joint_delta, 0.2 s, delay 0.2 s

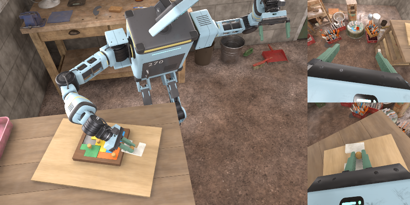R joints 114 67 -89 87 -54 54 -54, 598 -332 119, 35 65 -67, 88 -48 0, 19. L joints 7 78 77 114 -79 93 -6, 386 496 370, 75 -23 -62, -39 -91 -13, 110. Torso joints 393. Base. Camera 1222 -361 1078, -66 16 -74, 31 95 -6

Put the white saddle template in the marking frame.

R525636473669357397733482 B500500500
